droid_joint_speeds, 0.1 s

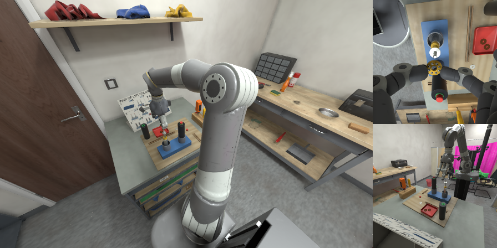R joints 64 21 63 101 -44 84 -7, 541 -107 1145, -1 0 -100, 98 -21 -1, 17, tips 0 -22 158, 30 101 173, 0 18 160, -30 110 169. Torso joints 782. Camera 8 107 1657, 59 -44 -68, -60 -80 0

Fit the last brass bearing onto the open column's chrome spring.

[-0.04, 0.04, -0.04, 0.00, -0.02, -0.04, 0.03, 0.99, 0.000, 0.000, 0.000, 0.000, 0.000, 0.000, 0.000, 0.000, 0.000, 0.000, 0.000, 0.000, 0.000]
